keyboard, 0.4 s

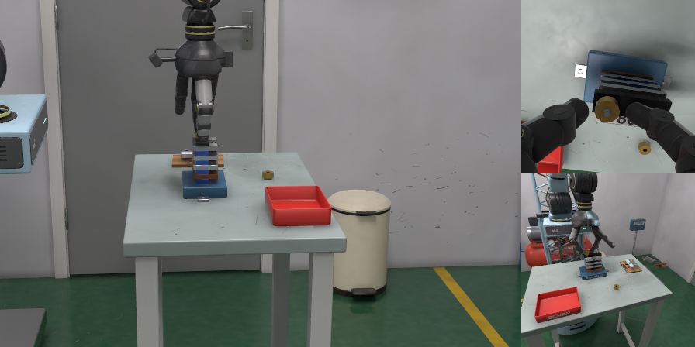R -116 388 1729, 0 100 0, -20 0 98, 36, tips 0 -32 176, 30 123 159, 0 28 178, -30 123 159. Camera 533, 0 27 96, 100 -1 0

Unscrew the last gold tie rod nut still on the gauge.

> w1 e38 x3 index 0 0 -1 ring 0 1 -1
